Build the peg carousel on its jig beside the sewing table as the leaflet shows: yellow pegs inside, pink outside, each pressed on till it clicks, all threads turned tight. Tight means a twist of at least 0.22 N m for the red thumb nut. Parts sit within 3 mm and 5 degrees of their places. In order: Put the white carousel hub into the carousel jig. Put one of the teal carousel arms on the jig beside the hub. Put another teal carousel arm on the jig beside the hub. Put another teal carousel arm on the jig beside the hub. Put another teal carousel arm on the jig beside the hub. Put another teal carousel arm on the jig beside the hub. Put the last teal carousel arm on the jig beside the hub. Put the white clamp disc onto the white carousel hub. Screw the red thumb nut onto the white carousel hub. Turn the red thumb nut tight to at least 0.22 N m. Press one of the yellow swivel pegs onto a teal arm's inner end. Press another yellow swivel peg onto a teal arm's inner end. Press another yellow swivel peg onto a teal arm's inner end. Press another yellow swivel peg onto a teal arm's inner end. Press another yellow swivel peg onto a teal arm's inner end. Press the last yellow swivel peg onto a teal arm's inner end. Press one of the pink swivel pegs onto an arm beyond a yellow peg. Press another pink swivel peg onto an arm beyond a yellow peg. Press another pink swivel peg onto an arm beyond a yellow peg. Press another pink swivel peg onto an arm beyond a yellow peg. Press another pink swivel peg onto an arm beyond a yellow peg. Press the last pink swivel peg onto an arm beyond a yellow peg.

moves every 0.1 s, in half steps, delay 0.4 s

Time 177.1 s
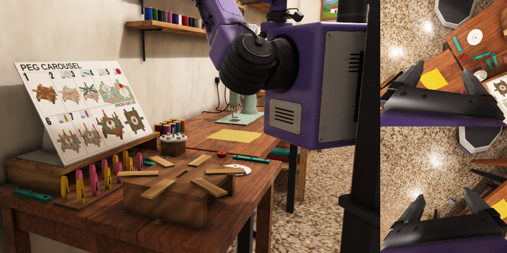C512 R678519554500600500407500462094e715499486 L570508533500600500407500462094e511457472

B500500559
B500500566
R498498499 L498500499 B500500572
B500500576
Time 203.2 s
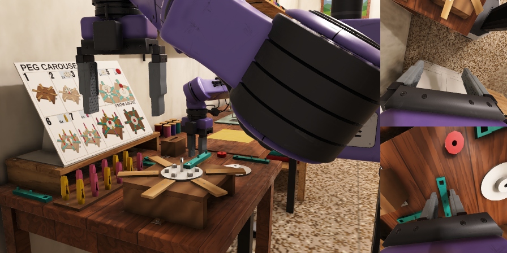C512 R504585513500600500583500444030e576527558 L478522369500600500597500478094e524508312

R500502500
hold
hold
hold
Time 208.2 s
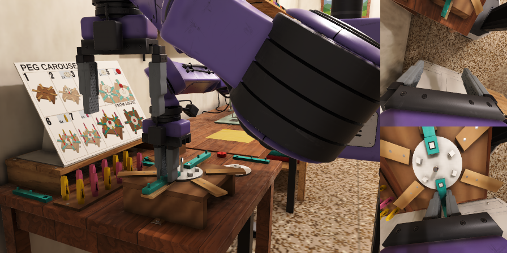C512 R488568422500600500589500455017e529517495 L478522369500600500597500478094e524508312

hold
hold
R500500500500500500500
R502490501 L491496511500496500500
R502472501 L476490527503488500500
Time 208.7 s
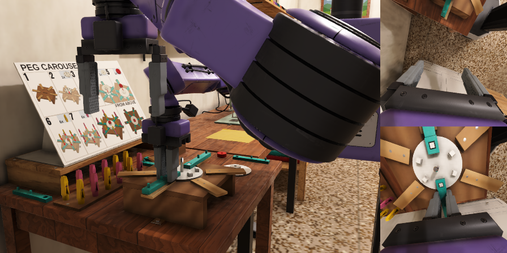C512 R488569422501600500589500455025e529517495 L478522369500600500597500478094e524508312

R505458510500494500500 L454486547504480498500
R515450526499486502500e500480534 L435488566506470500500
R526450549497474500500e504488559 L419494581508464499460e445416545
R539448571497464500500e512492584 L412498593508460499460e433428559
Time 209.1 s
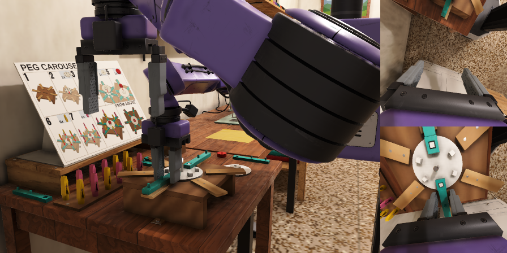C512 R488569422501600501589500455031e529517495 L477522369500600500598500478094e524507312

R547450586497458500500e519492601 L408504600510460501460e430440566
R555452595497456500500e528496609 L407510602510458501470
R560458599496454499500e535500607 L408522597511458502500
R560464602496452499500e543504606 L409534593511458502500
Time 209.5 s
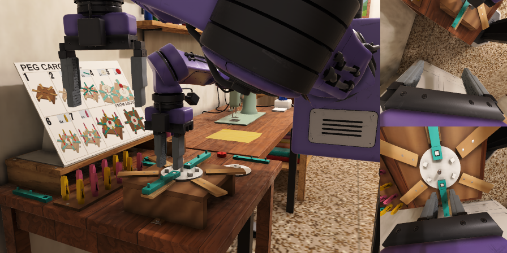C512 R490561426500600500592500461031e529514500 L468520378501600502600499493089e518495317

R561476603497452497500e550508601 L411550590510458504500
R563486605497452497500e561516603 L417564584510458504500
R563498608497452497500e569526597 L422578578512458505500
R563510608497452497500e579534592 L426586573510458506500
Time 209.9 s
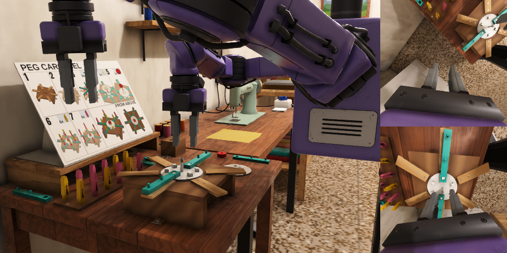C512 R497554439499600498598500482031e533513518 L454521392501600506599498514028e506485329

R564520606497454497500e588540587 L430592569510458506500
R563526605497454497500e597542581 L431594567509458505500
R563532605497452497500e603544571 L432596566509458505500
R561536603498452496500e609542563 L432598566508458507500
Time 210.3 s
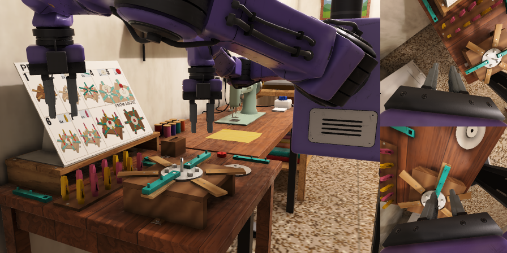C512 R508549458500600494599501513031e543516535 L438531409498599512592497540028e496485341

R561540603498452496500e616538556 L432596566509458508500
R563542602498452496500 L432598566508458509500
R563542602498452496500e628506548 L432594563508460509500
R563542602498452496500e634484544 L438590560506462508500
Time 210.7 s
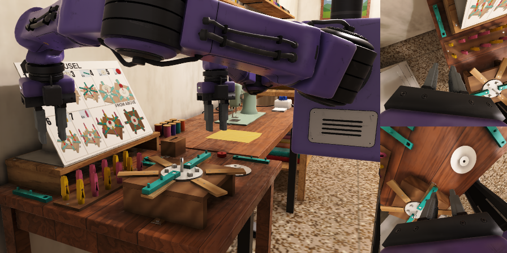C512 R519553476502600492592501539031e559523549 L426547420493599515579496561028e489491352

R561540603498454496500e630462536 L444582552505466507500
R560540599498454496500e628452529 L451574545505468507500
R555538592498458496500e613444519 L461564535505476507500
R550536580498462496500e599446511 L472554526503482505500
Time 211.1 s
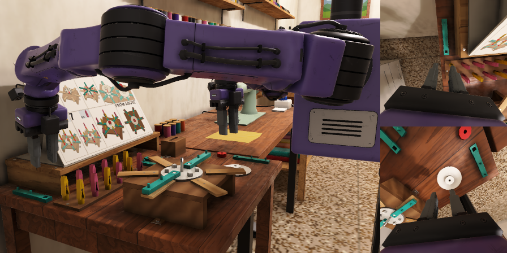C512 R529560493506599492578500563031e579528558 L415563431485597517562496578028e484500365

R540534567500470497500 L481540516
R531532550498478499500
R521526534500486500500
hold
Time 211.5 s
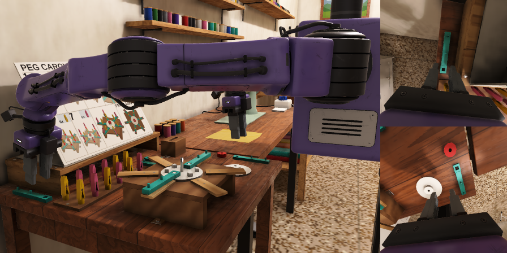C512 R539567510510599492558500581031e601521564 L406576439479597516547495588028e482508379

hold
hold
hold
L499514502
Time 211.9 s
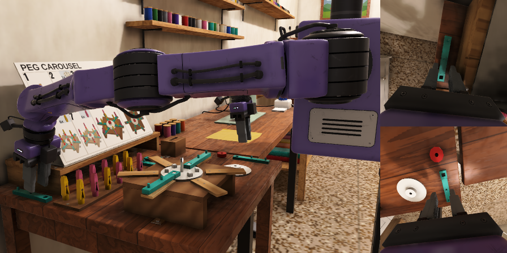C512 R545572520512599493546500589031e612515564 L404581442478596516543495590028e483512384

R502500501 L500526503499498502500
L500532503
L502528501
R500500500 L500518500
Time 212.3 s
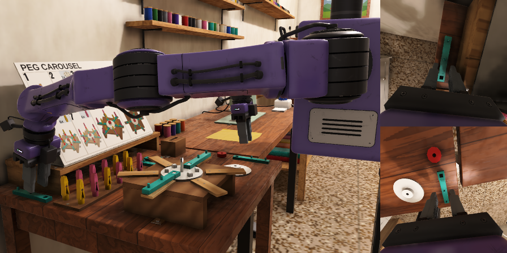C512 R546573520512599494545500589031e613514564 L404581441477596516543495590028e483512384

L500512500500500500472
L500506500
L500504500
hold
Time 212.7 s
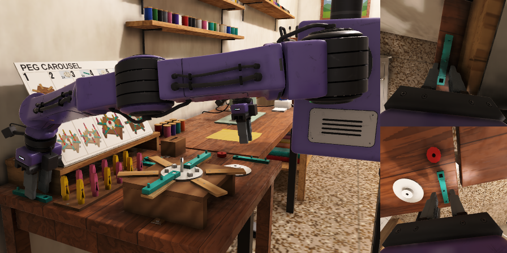C512 R546573521512599494545500589031e613514564 L404586442477596515542496591028e483514386

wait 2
L500502500
L500492500
L500476500
L500446500500494500500
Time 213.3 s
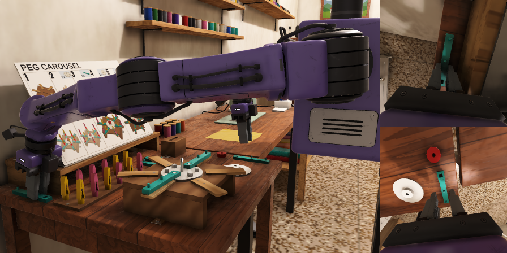C512 R546573521512599494545500589031e613514564 L404587442476596515542496591017e483515386

L501418498500490500500
L507394498500486500500
L517382496500484500500
L542386497500482500500
L568398495498480499500
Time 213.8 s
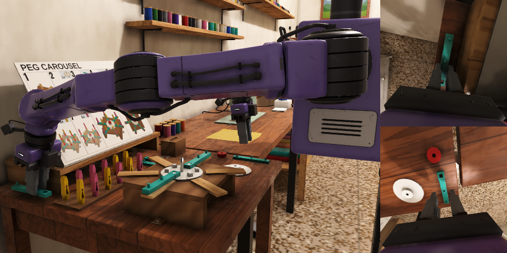C512 R546573521512599494545500589031e613514564 L403582442476596515541496591017e483513385

L596428493498480499500
L616456492498480499500
L628484489498482499500
L633498491498482499500
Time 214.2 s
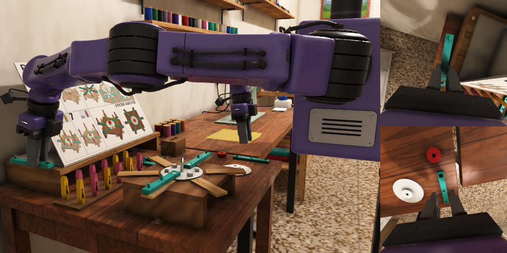C512 R546573521512599494545500589031e613514564 L407563441474596513532496595017e482502379

L633506491498482499500
L634510492498480499500
L633514491498480499500
L628514492498482499500
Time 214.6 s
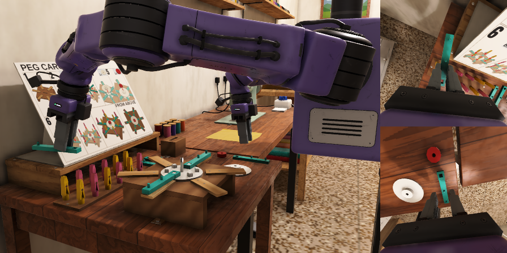C512 R546573521512599494545500589031e613514564 L424555440473596509522497597017e484493365

L618516492500484497500
L610514492500484497500
L599516493500486497500
L587516494498486499500
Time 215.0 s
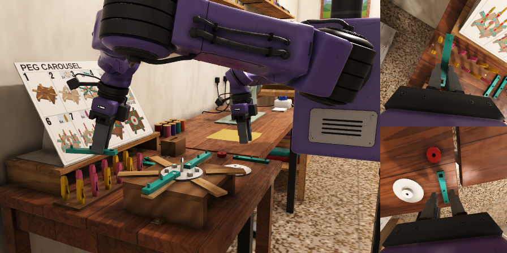C512 R546573521512599494545500589031e613514564 L446556439472596506511497599017e487490357

L573516495498490499500
L562516496498492499500
L548518497498494499500
L534518498
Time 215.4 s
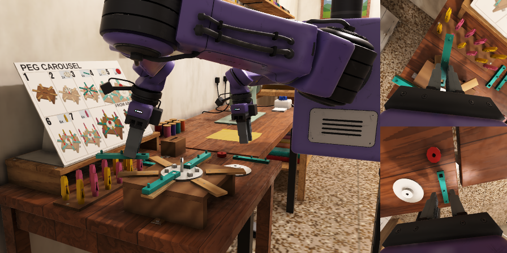C512 R546573521512599494545500589031e613514564 L467559437472596503501497600017e488490354

L520512499
hold
hold
hold
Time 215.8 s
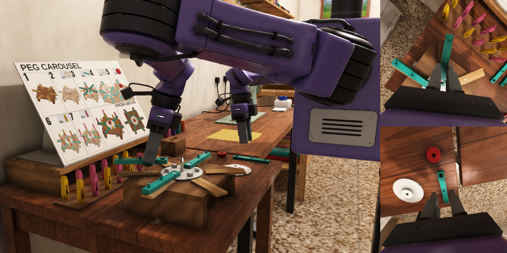C512 R546573521512599494545500589031e613514564 L476562437472596501496498600017e488490354

L503506500
L503512500
L501516498
L500514500502500501500
L500512500
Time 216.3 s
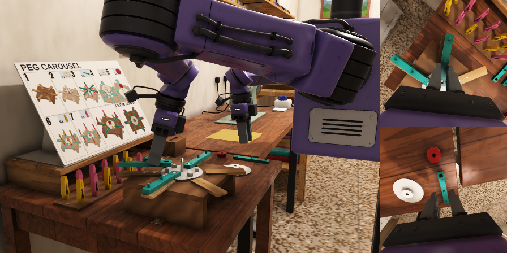C512 R546573521512599494545500589031e613514564 L478563436472596501496498600017e488490355

L500512500
L500512500
L500510500
L500508500
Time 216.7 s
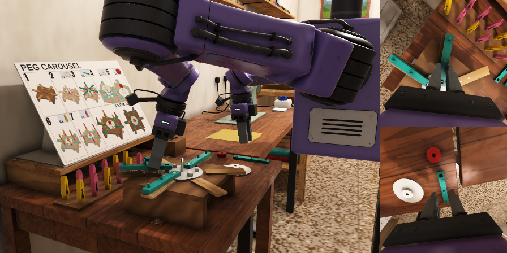C512 R546573521512599494545500589031e613514564 L479565436472596501496498600017e488491355

hold
hold
L500504500500500500511
hold
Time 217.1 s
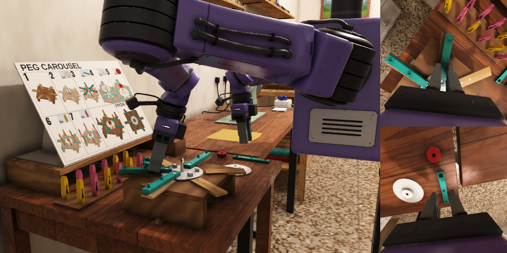C512 R546573521512599494545500589031e613514564 L479567436472596501496497600017e487492355

hold
hold
R500502500 L500496500
R500518500 L500482500
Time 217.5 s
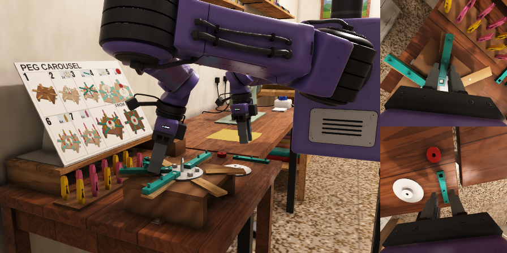C512 R546573521512599494545500589031e613514564 L479568436472596501496497600028e487492355

R500538500 L500464497
R500548500 L500452484500500497500
R500548500 L500444466500500494500
R501532498500500500500 L499436441499500489500
L499430422499500486500
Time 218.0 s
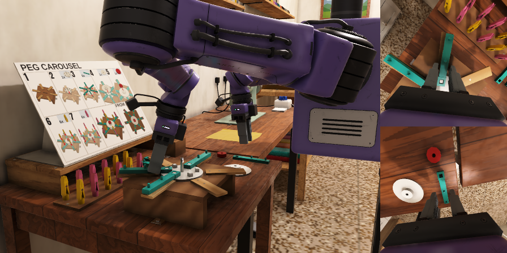C512 R546574521512599494545500589031e613515564 L479567436472596501496497600028e487492355

L499424406499500486500
L498422398499500486500
R500500500 L499426391499500483500
L500432387499500483500
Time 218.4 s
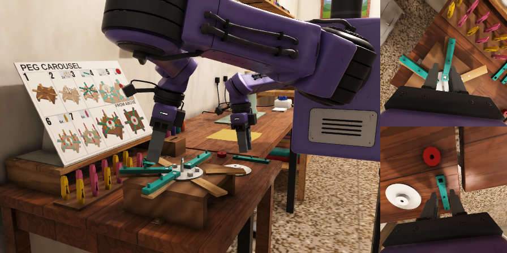C512 R546581521513599493545500589031e612517563 L478558432474597501496497600028e491489348

L499442382499500483500
L500452378497500485500
L498468377496500483500
L499482382497500485500
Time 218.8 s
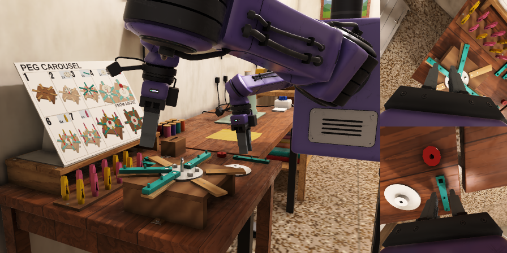C512 R546582521513599494545500589031e612517563 L478545415482598501496498600028e502489332

L498494395497500485500
L498502408498500487500
L498510426
L499514443497500495500
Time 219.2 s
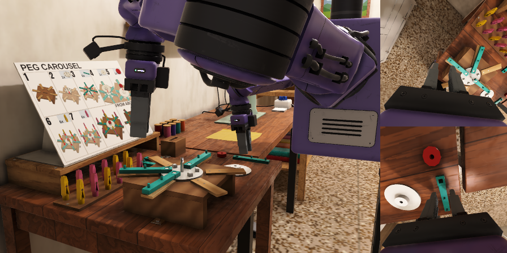C512 R546582520513599494545500589031e612517563 L478536395491600501496498600028e515496318

L499512465
hold
L500502494
hold
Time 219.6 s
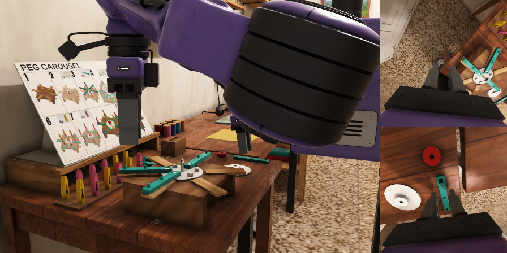C512 R546582520513599494545500589031e612517563 L477536379498600501496499600028e524506312

hold
R500512500
R498524499
R498532499
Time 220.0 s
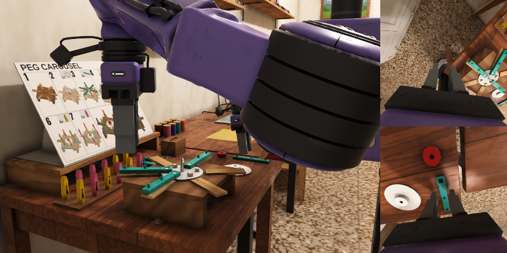C512 R546582521513599494545500589031e612517563 L477537374500600500496500600028e526509311

R500528500
R500518500
R500510500500500500469
hold
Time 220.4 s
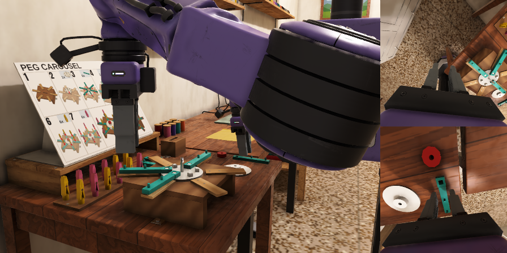C512 R545584520513599494545500589031e612517563 L477537374500600500496500600028e526509311

R500504500
hold
hold
hold
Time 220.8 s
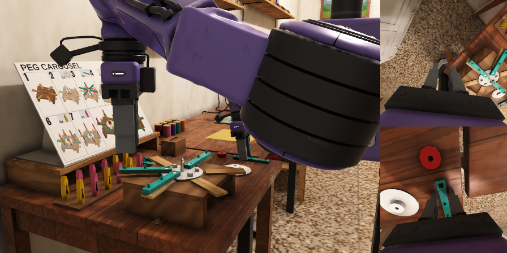C512 R545587520513599494545500589029e611519563 L477537374500600500496500600028e526509311

R500500500
R500490500
R498476496
R490458475500504500500
R479446448500510500500
R467442419500514500500e428538498
R459440401500516500500e402546491
R454442391500518500500
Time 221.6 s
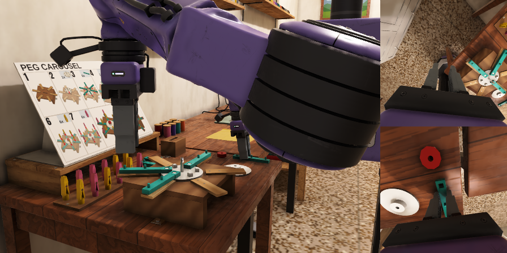C512 R545586520513599494545500589017e611518563 L477537374500600500496500600028e526509311

R452442387500518500500
R452444384500518500500
R452444384500518500500e360500460
R452444384500518500500e363490450
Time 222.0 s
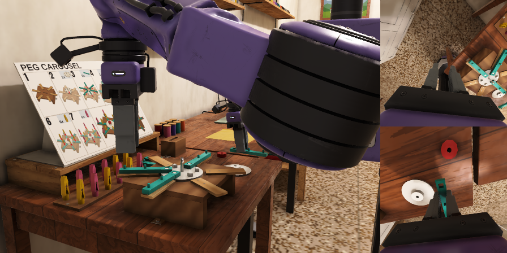C512 R541577509512599493551500586017e601523563 L477537374500600500496500600028e526509311

R452446384499520502500e370480440
R452450382497520500500e378472434
R450458380497520500500e385470425
R449468376497518500500e392476411
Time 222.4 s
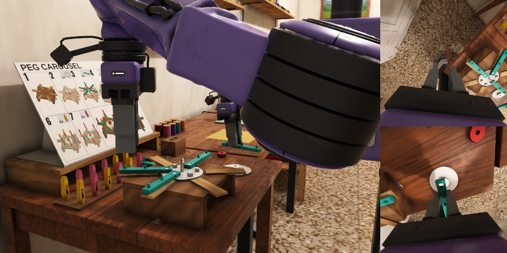C512 R532567490511599492560500580017e578525559 L477537374500600500496500600028e526509311

R447480375499518502500e402482405
R449494376499518502500e415490400
R449504379499518502500e427498397
R452512387499518502500e442504402
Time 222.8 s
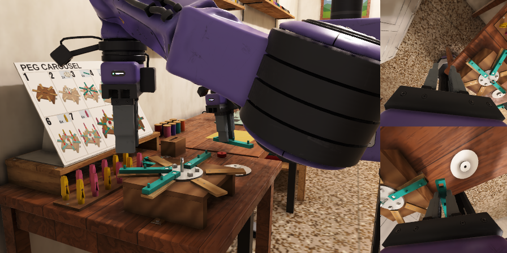C512 R524559470511599491568499573017e556521548 L477537374500600500496500600028e526509311

R456516395499516502500e454508407
R461518408497514503500e466510417
R464520419497512503500e473510424
R470520431497512500500e481512436
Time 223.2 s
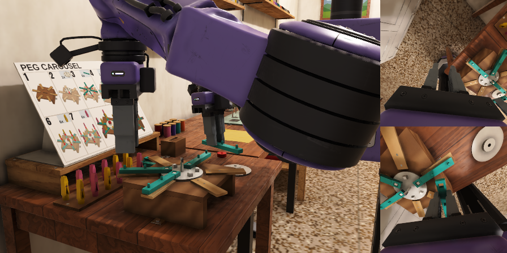C512 R515556449510599490575499566017e540518531 L477537374500600500496500600028e526509311

R476520442497510500500e488514447
R481522457
R485522471499504502500
R492518485
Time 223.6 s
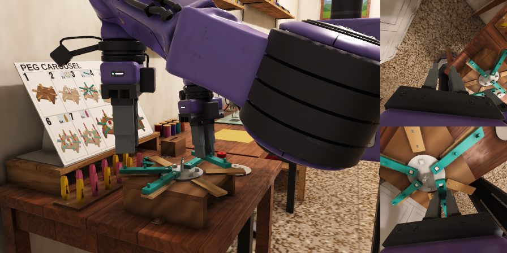C512 R508559433509599490581499559017e533519516 L477537374500600500496500600028e526509311

hold
R498502499
hold
hold
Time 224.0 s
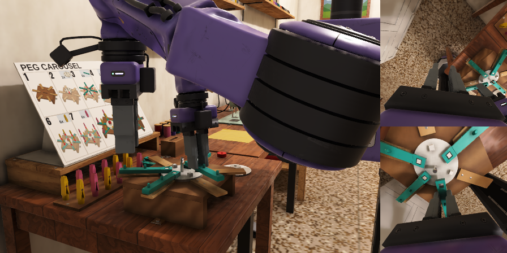C512 R505562425508599489583499556017e531521507 L477537374500600500496500600028e526509311

R499504502
R499510502499502502500
R500512500
R500512500
R500512500
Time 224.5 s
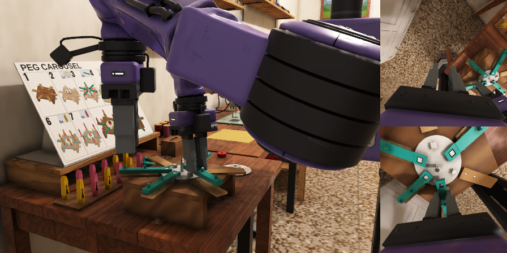C512 R504564423508599489583500555017e531521507 L477537374500600500496500600028e526509311

R502512501
R502512501
R500512500
hold
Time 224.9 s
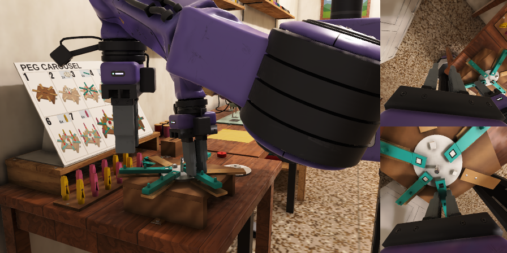C512 R504566423507599488584501554017e531523507 L477537374500600500496500600028e526509311

R500504500
hold
hold
R500500500500500500514
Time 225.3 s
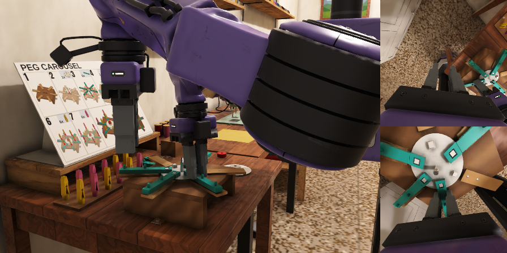C512 R504568423507599488584500554017e532524507 L477537374500600500496500600028e526509311

hold
hold
hold
R500490500
R500474500e497488500
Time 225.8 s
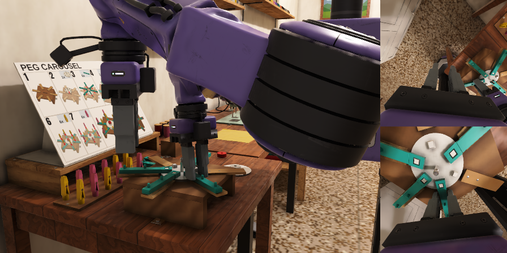C512 R504568423507599488584500554031e532524507 L477537374500600500496500600028e526509311

R496458510500498500500e496480505
R491448526502494501500e498474517
R480442551503488503500e501468530
R471438576503484503500e505464544
R462438596503480503500e511464557
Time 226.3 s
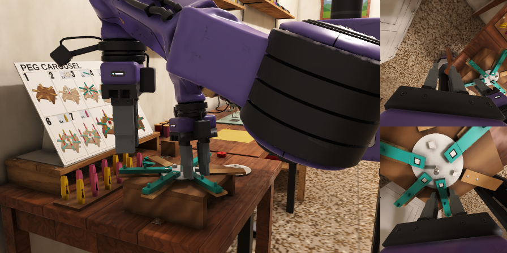C512 R504567423507599488584500554031e531523507 L477537374500600500496500600028e526509311

R456444612506478502500e517466565
R451460621506478502500e522480564
R449482626506478502500e526496562
R448508627505478504500e530520557
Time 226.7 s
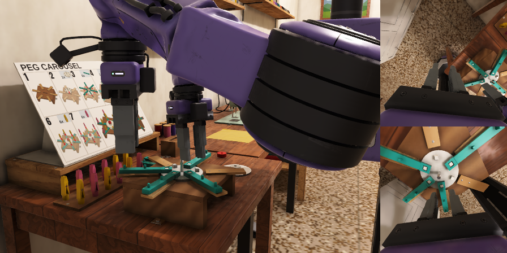C512 R501557430507599489581501559031e532518512 L477537374500600500496500600028e526509311

R451534624505478504500
R452554620505478504500
R453566615505478504500
R454574614506478505500e536562529
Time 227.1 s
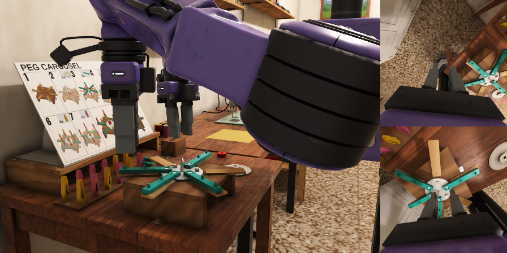C512 R495550447506599492574501568031e535514522 L477537374500600500496500600028e526509311

R456576612505478507500e535566520
R457578608503478505500e534564513
R459576602503480505500e530556508
R463572592503482505500e526548504
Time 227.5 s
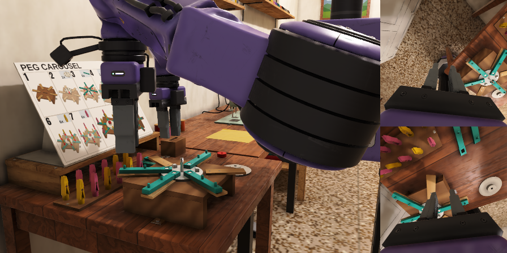C512 R486555468505600495564501577031e541521530 L477537374500600500496500600028e526509311

R467564580503484505500e520538501
R473556564505486504500e513528498
R479548548503490503500e511524496
R487536531
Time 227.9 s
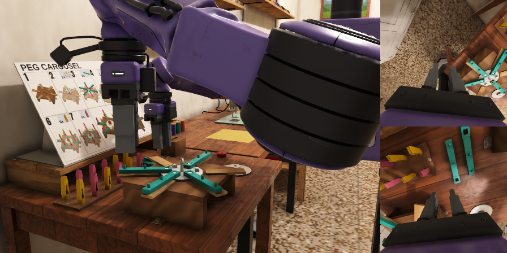C512 R479568486503600497554501584031e546532533 L477537374500600500496500600028e526509311

hold
R498508506
hold
hold
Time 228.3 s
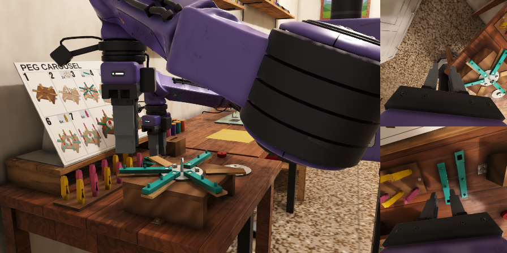C512 R473579500501600499545501589031e549537533 L477537374500600500496500600028e526509311

hold
R500512500502498501500
R501524498
R501530498
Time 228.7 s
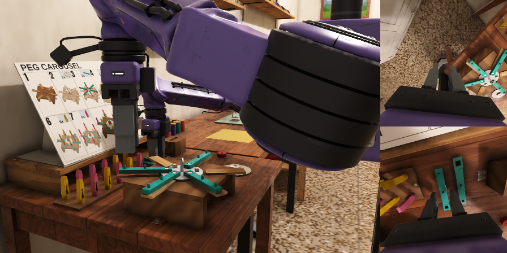C512 R472582503500600499544500590031e549538533 L477537374500600500496500600028e526509311

R500528497
R498518499
R500510500499500502469
R500506500
hold
